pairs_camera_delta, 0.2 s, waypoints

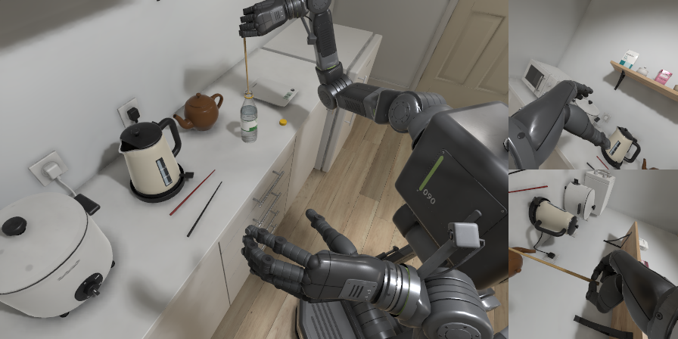R -38 -406 828, -81 -10 58, -49 65 -58, 0, tips 18 36 106, 19 53 108, 7 44 68, -10 41 60, -22 40 54. L 44 79 405, -59 -46 66, 78 -14 61, 96, tips 15 12 123, 21 -106 124, 4 -106 125, -13 -107 122, -28 -104 102. Camera 766, 1 -67 -74

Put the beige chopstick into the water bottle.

R: position x=+0 y=+34 z=+37 rotation rx=+0.0 ry=+0.0 rz=+0.0 thumb thumb_x=+0 thumb_y=+2 thumb_z=-1 index index_x=+0 index_y=-3 index_z=-2 middle middle_x=+0 middle_y=+0 middle_z=+0 ring ring_x=+0 ring_y=+0 ring_z=-2 little little_x=+0 little_y=+1 little_z=+0 | L: position x=+1 y=+0 z=+0 rotation rx=+0.2 ry=+0.0 rz=+0.0
